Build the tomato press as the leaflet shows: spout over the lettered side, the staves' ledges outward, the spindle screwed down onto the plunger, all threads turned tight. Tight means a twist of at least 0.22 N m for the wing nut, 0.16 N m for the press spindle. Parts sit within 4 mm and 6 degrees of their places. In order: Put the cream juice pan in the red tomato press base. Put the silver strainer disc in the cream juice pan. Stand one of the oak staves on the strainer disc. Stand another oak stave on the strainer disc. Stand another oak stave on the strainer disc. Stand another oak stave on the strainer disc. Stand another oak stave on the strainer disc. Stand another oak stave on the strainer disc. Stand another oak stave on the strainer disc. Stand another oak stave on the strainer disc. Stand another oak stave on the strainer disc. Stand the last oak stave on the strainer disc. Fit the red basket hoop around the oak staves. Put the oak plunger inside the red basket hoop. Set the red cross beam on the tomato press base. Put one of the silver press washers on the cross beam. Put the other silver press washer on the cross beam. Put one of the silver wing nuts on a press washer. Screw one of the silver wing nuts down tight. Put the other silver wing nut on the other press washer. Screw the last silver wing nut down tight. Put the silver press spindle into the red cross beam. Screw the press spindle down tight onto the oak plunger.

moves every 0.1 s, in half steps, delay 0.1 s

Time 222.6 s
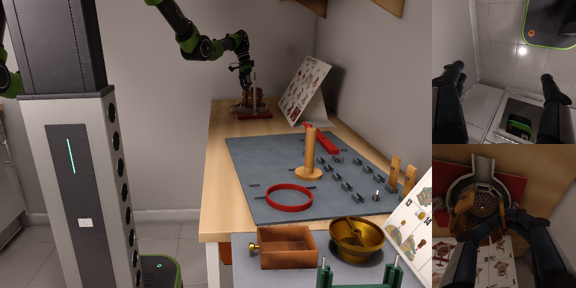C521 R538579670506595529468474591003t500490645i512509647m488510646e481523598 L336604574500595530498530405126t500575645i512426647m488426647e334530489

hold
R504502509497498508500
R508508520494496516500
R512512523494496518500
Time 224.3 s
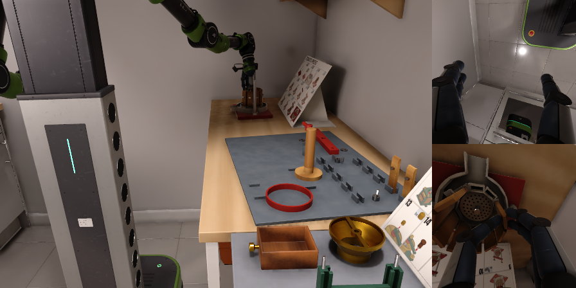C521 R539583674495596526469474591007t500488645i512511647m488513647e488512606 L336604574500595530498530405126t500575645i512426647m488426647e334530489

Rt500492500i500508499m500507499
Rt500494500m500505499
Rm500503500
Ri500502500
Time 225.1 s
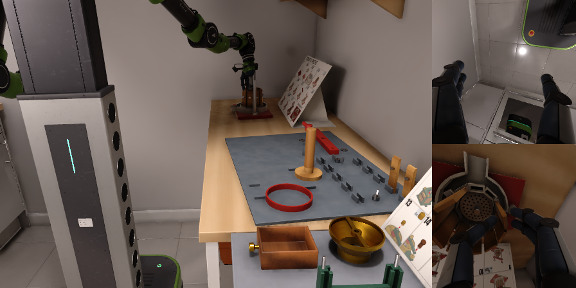C521 R539582674495596526469474591022t500480645i512519646m488519647e488512605 L336604574500595530498530405126t500575645i512426647m488426647e334530489

R497454493510524494500
R496456486521546489500
R494462481529564486500
R492470475534578483500
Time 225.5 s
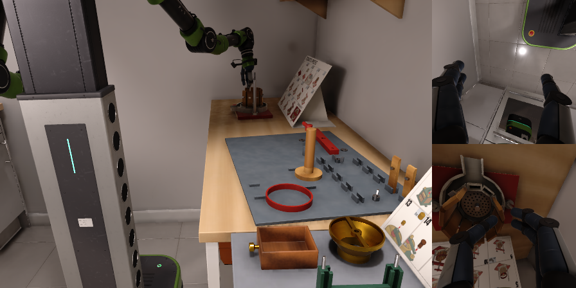C521 R540575673504594533483468593022t500480645i512519646m488519647e484521599 L336604574500595530498530405126t500575645i512426647m488426647e334530489

R491472473537586485500
R491472473536590487500
R494472474536592492500
R494472476534594494500
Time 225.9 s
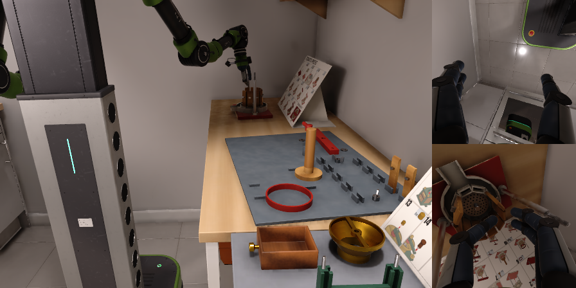C521 R539571670529585543520451585022t500480645i512519646m488519647e478530591 L336604574500595530498530405126t500575645i512426647m488426647e334530489

R494474476534594499500
R494472476533594501500
R496470476532594504500
R496470476532594508500
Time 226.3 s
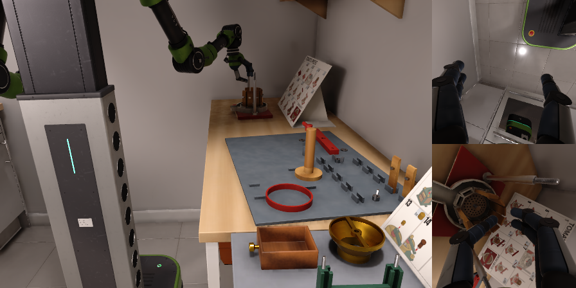C521 R539566666554576536558436550022t500480645i512519647m488519647e473534586 L336604574500595530498530405126t500575645i512426647m488426647e334530489

R497470477531596513500
R497472477530596515500
R499470477528594521500
R499470477527592523500
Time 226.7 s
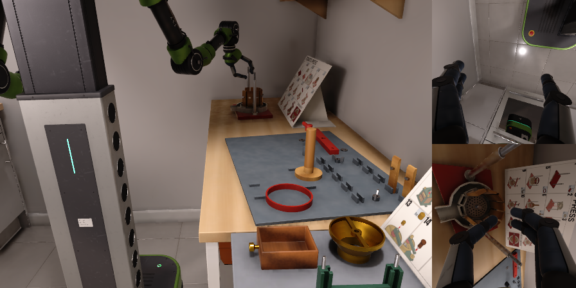C521 R539561662564575515576435499022t500480645i512519647m488519647e472535585 L336604574500595530498530405126t500575645i512426647m488426647e334530489

R501468476527592528500
R501470476527592532500
R503470475525590535500
R503468475525590539500
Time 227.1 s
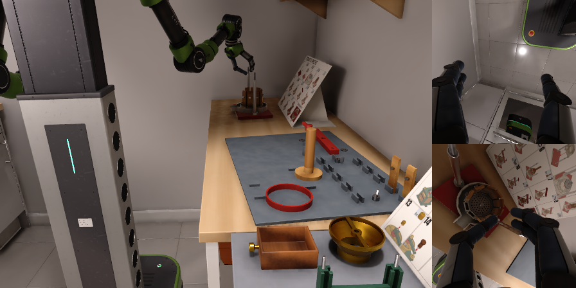C521 R539556658551585492568454442022t500480645i512519647m488519647e477533587 L336604574500595530498530405126t500575645i512426647m488426647e334530489

R503468475524588542500
R502468473522586547500
R504468472522582552500
R504468472520578552500
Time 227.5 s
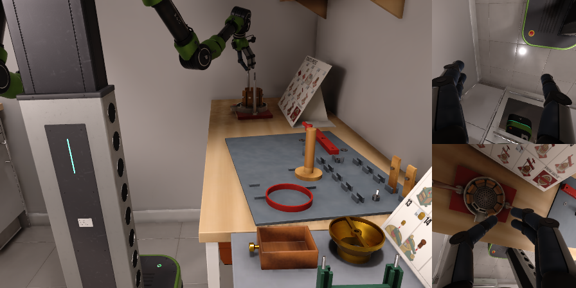C521 R539551654521597486536479409022t500480645i512519647m488519647e483530586 L336604574500595530498530405126t500575645i512426647m488426647e334530489

R503470475519572551500
R502476480516556543500
R500482485511540532500
R498488490506522519500
